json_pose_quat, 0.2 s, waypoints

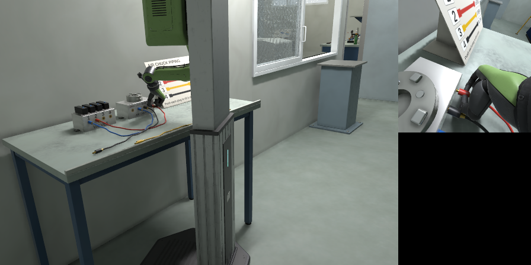R 357 -388 893, 38 11 -92, -38 -89 -26, 1, tips 18 34 106, 18 57 108, 7 45 64, -10 42 56. Base. Camera -478 1204 1343, 32 -89 -32, -95 -32 -4
{"arm": {"position": [0.357, -0.388, 0.893], "rotation": [0.097, -0.955, 0.219, -0.174], "gripper": 0.001, "thumb": [0.018, 0.034, 0.106], "index": [0.018, 0.057, 0.108], "middle": [0.007, 0.045, 0.064], "ring": [-0.010, 0.042, 0.056]}, "base": [0.000, 0.000, 0.000]}

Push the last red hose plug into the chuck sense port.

{"arm": {"position": [0.367, -0.389, 0.894], "rotation": [0.096, -0.956, 0.217, -0.171], "gripper": 0.000, "thumb": [0.021, 0.056, 0.092], "index": [0.024, 0.036, 0.094], "middle": [0.007, 0.045, 0.063]}, "base": [0.000, 0.000, 0.001]}
